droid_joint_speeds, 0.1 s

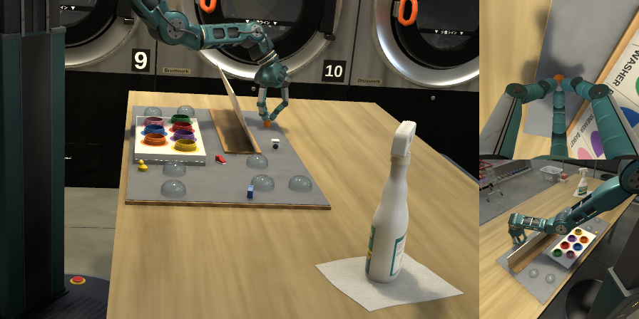R joints -59 38 54 -26 -61 -136, 402 458 48, 0 0 -100, -93 -37 0, 8, tips 0 -12 152, 10 6 152, -11 6 152. Torso joints 696. Base. Camera 1205 -1396 560, -41 86 -31, 89 45 8

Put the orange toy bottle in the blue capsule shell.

[0.00, 0.00, 0.15, 0.03, -0.13, -0.07, 0.97, 0.000, 0.000, 0.000, 0.000, 0.000, 0.000, 0.000, 0.000, 0.000, 0.000, 0.000, 0.000, 0.00]
